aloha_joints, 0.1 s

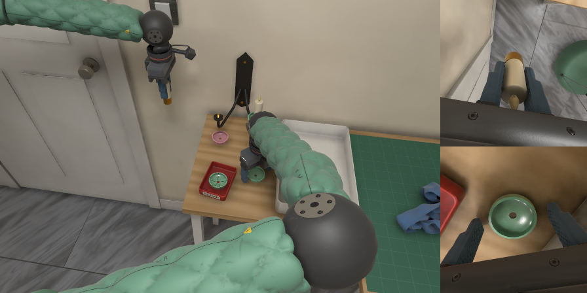R joints -55 127 32 97 108 -60 -24, 782 -488 21, 0 0 -100, 80 -60 0, 84. L joints 115 7 -112 79 -62 78 165, 825 -163 219, 0 0 -100, -98 -19 0, 24. Torso joints 560. Camera 164 -612 852, 61 25 -75, 38 -93 0
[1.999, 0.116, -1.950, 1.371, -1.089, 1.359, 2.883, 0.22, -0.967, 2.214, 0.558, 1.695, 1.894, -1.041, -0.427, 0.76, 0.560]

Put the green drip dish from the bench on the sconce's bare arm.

[1.999, 0.117, -1.950, 1.370, -1.088, 1.359, 2.883, 0.17, -0.974, 2.217, 0.555, 1.698, 1.883, -1.030, -0.427, 0.76, 0.560]
